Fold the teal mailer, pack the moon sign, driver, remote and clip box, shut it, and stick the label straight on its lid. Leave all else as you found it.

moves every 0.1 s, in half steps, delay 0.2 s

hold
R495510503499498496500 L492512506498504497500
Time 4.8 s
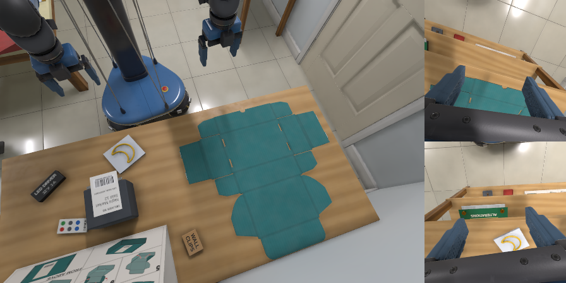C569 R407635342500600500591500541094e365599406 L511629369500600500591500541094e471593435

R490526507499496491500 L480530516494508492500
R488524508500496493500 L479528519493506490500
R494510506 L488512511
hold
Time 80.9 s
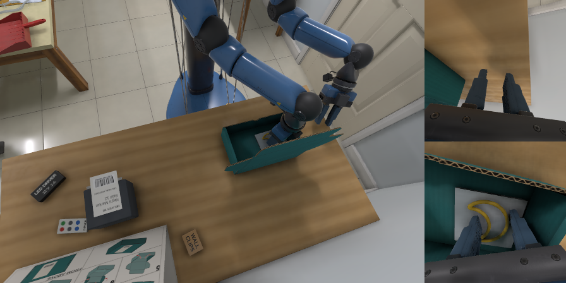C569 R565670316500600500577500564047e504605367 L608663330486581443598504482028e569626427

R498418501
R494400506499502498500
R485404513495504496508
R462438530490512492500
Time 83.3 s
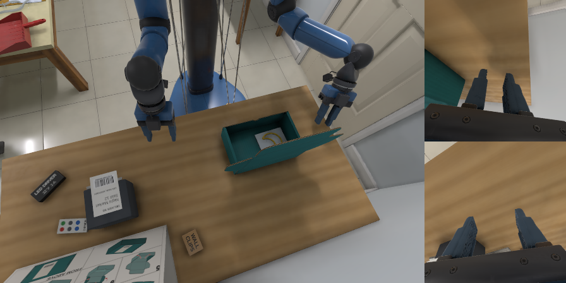C569 R462651307503596471600496499063e459626397 L608663330486581443598504482028e569626427

R398504470498518501500
R397504468500518500500
R397504465500518500500
R397506465500518500500
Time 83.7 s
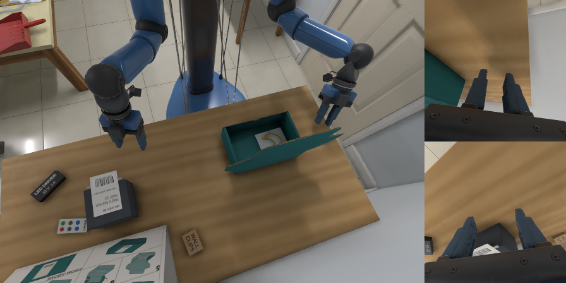C569 R443652301500595469599496487063e458626393 L608663330486581443598504482028e569626427

R398506467501520502500
R400506466503520501500
R401506460504520499500
R400508459507522500500
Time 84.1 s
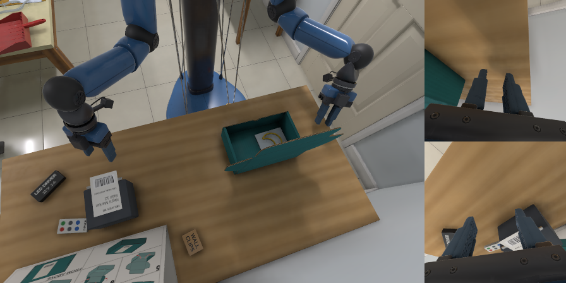C569 R420653294496595470596495473063e451624383 L608663329486581443598504482028e569626427

R403510459507524500500
R405512455508524502500
R407512454510524501500
R407510454512524499500
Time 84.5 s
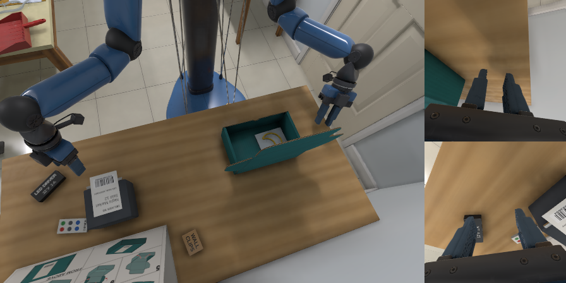C569 R399656285493597477590496457063e441618369 L608663329486581443598504482028e569626427

R411510456509522499500
R443506473506514501500
R480500492
hold
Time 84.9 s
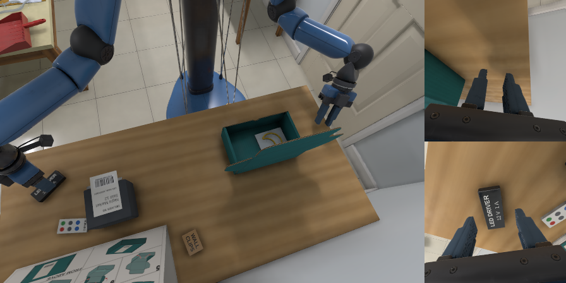C569 R380659275491598486582499443063e428605353 L608663329486581443598504482028e569626427

R502496499
hold
R501502497
R502522496
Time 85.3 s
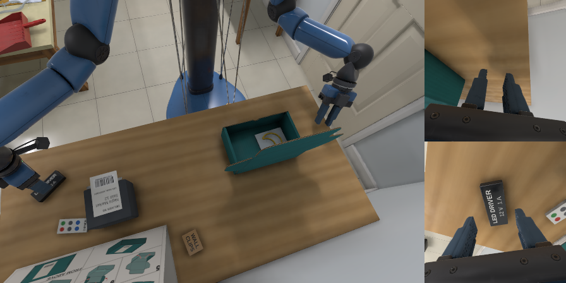C569 R379658275490598486581500442063e427602351 L609663330486581443598504482028e569626427

R504540492
R506544491
R504540492
R501534494
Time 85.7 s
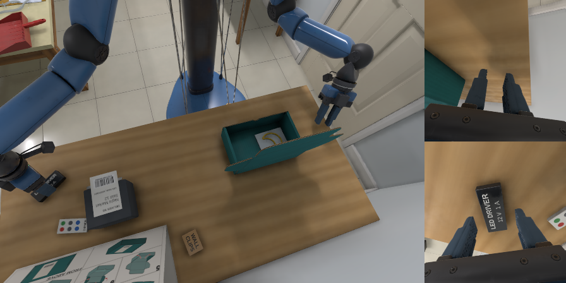C569 R379665274490599486581500442063e427602350 L608663329486581443598504482028e569626427

R498524497
R499512498
hold
hold
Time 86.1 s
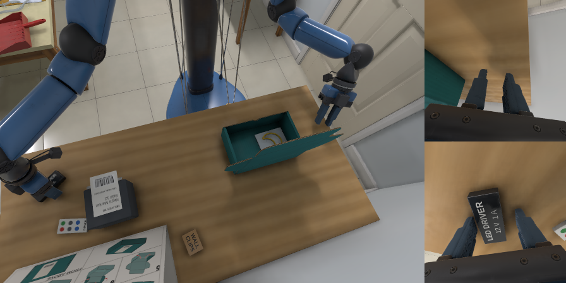C569 R380671272490598486581500442063e426600348 L608663329486581443598504482028e569626427

R501500502500502500460
R499500503500502500460
R498500501500500500460
R500500500500500500460
R500498500499500498460
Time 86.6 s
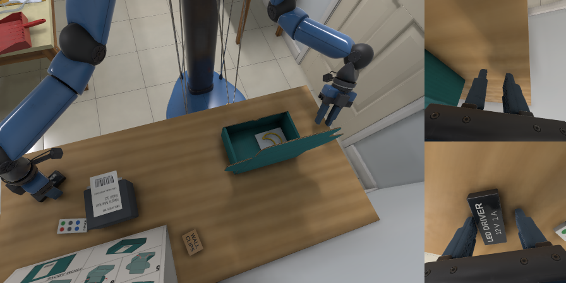C569 R380672272489598486581500441062e426600348 L608663329486581443598504482028e569626427

R500498500500500500490
R500494500500500500490
R500462500500500500490
R500430500
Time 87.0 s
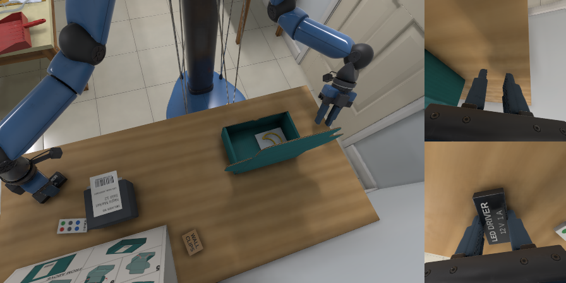C569 R380671272490598486581500441039e426600348 L608663329486581443598504482028e569626427

R500442500
hold
hold
hold
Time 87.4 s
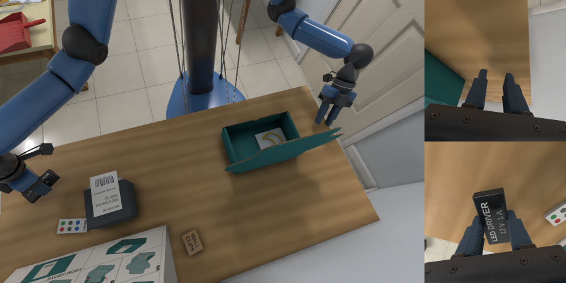C569 R380661272490598486581500441039e427601349 L608663330486581443598504482028e569626427

R500498500
hold
hold
hold
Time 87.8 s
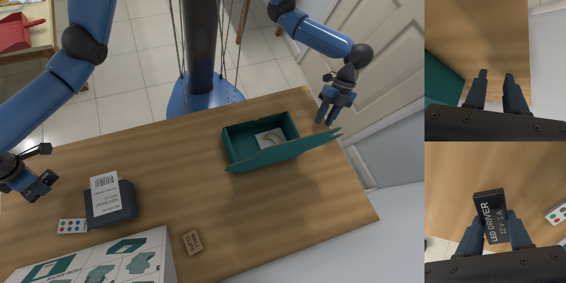C569 R380661272490599486581500441039e427601349 L608663329486581443598504482028e569626427

hold
hold
hold
R497500499
hold
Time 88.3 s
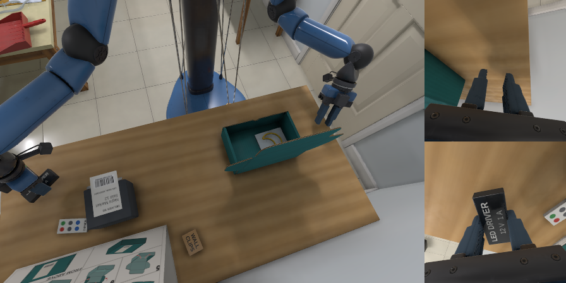C569 R380661272490598486581500441039e427601349 L608663329486581443598504482028e569626427

hold
hold
R542480508497484499500
R583464516494470499500
R601460521494466499500
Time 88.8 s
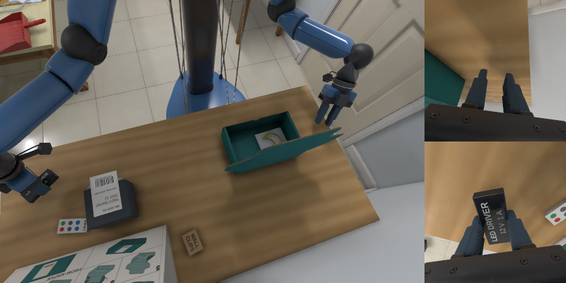C569 R379661272490598486581500441039e426600349 L608663329486581443598504482028e569626427

R601460521496466498500
R601466521496470498500
R600472524496474498500
R600478527496478498500
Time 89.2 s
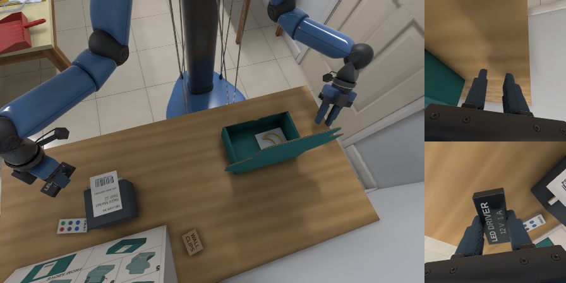C569 R399653276494598480593498462039e437611358 L609663330486581443598504482028e569626427

R602482530497480499500
R603484532499484498500
R603488535499486498500
R603492535500488500500
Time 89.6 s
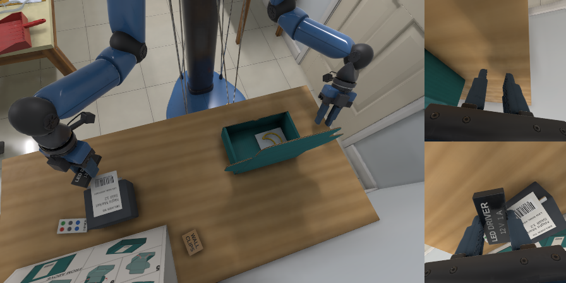C569 R424647283498597476598497480039e449619369 L608663329486581443598504482028e569626427

R601494536500490500500
R601496536500492500500
R601496536500494500500
R601498536500494500500
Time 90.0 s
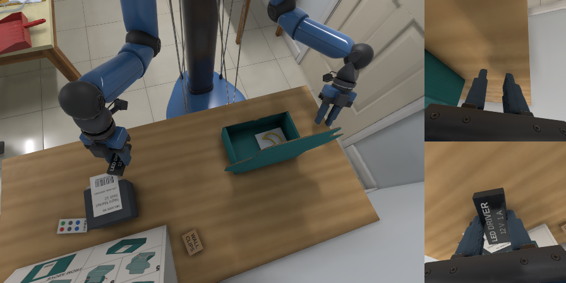C569 R443645290500597475599497487039e455622376 L608663329486581443598504482028e569626427

R601498536500492500500
R602500533500492500500
R601500529500492500500
R603500525500490500500
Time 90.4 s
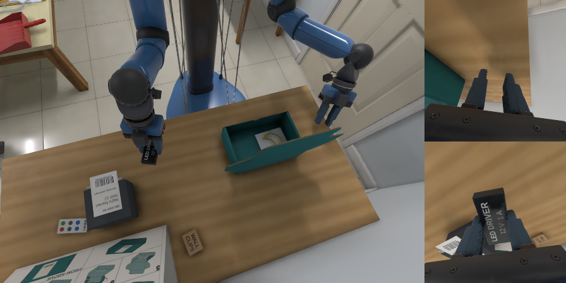C569 R468645298500597475600498493039e462625385 L608663329486581443598504482028e569626427

R604502522503488501500
R604504519503486501500
R605504514503486501500
R608506510504486499500
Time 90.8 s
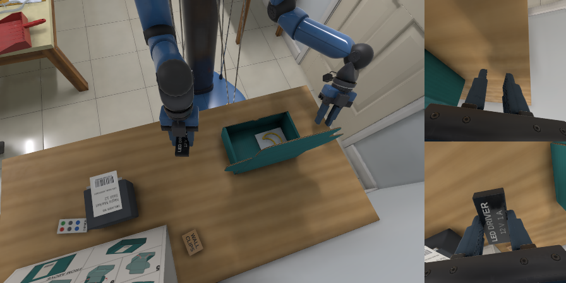C569 R488645303501597475600499500039e465625386 L608663330486581443598504482028e569626427

R607506505504484499500
R605508499504482499500
R606510496506480501500
R602518497506482501500
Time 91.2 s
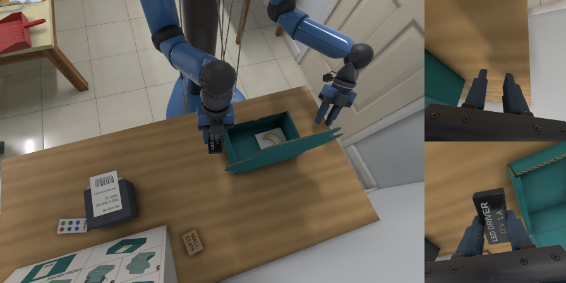C569 R514647306503598479599500513039e475622379 L608663329486581443598504482028e569626427

R594528497504484499500
R565546497503488498500
R535562498502492499500
R512570499
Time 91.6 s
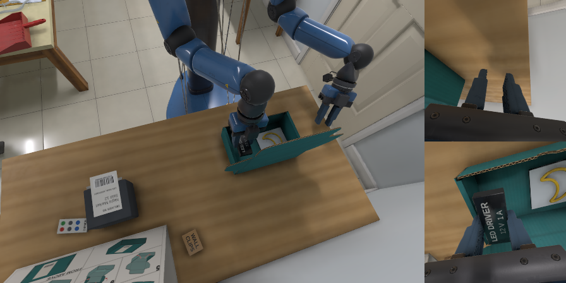C569 R533651305504598483597501524039e483618375 L609663329486581443598504482028e569626427

R500570500
R497556499
R499536498500500500513
R500518500
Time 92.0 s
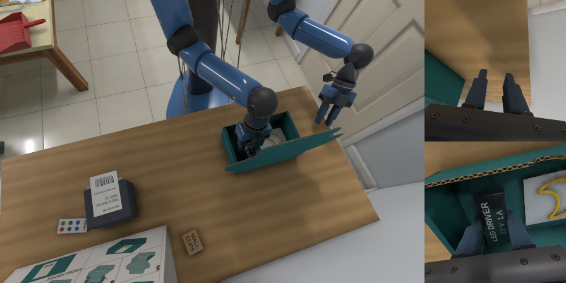C569 R538667305505599484596500527039e484619375 L608663329486581443598504482028e569626427

R500504500
hold
hold
hold
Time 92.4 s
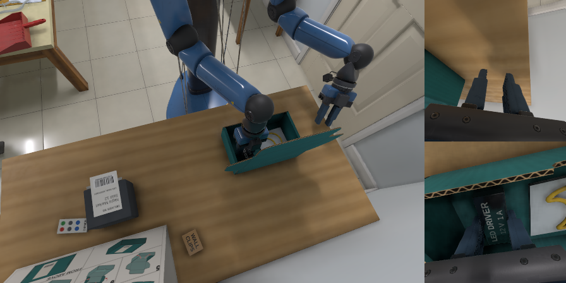C569 R538671305504599484596500527042e484619375 L609663329486581443598504482028e569626427

hold
hold
R500454500
R500410500
R500394500
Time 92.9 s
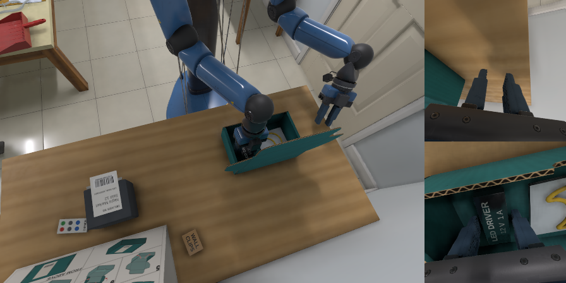C569 R538670305504599484596500527052e484618375 L608663329486581443598504482028e569626427

R500400500
R500438500
R500480500
hold
